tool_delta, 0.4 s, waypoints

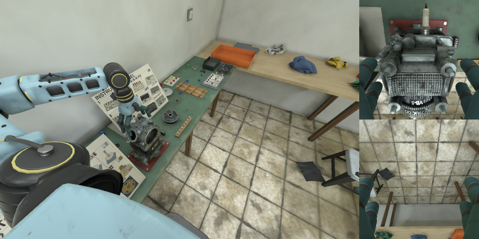R 482 328 57, 17 94 29, -85 0 52, 112, tips 19 -66 131, 19 66 131, -19 66 131, -19 -66 131. L -186 443 372, 5 100 -2, 52 -1 85, 106, tips 18 60 131, 19 -61 131, -19 -60 131, -19 61 131. Base. Head 31 49. Camera 1466, 0 75 66, 100 0 0

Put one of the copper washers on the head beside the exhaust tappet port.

R500500500500500500500t500500500i500500500m500500500r500500500 L497499451500500500498t500500500i500501500m500500500r500500500 B500500500
